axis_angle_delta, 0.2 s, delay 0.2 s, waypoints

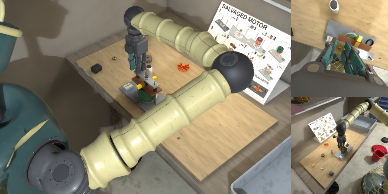R 666 -22 162, 0 1 -100, -25 -97 0, 24. Base. Camera -227 -681 1068, 58 41 -70, 55 -83 -3

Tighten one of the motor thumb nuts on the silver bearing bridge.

position: 0.1 -0.2 -0.2; rotation: -0.01 0.00 -1.00 48.8; gripper: 1.5
base: 0.0 0.0 -0.1
